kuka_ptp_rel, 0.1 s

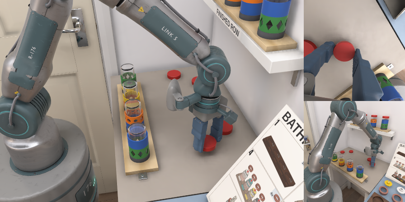R joints -6 24 109 -5 51 -126, 514 35 37, -7 -7 -100, -70 -71 10, 54. Torso joints 32. Camera 509 -570 639, -16 79 -59, 99 16 -5

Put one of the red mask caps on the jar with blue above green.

PTP_REL {A1 0.22, A2 -2.95, A3 1.18, A4 0.07, A5 1.75, A6 -0.38}
GRIP(42.2)
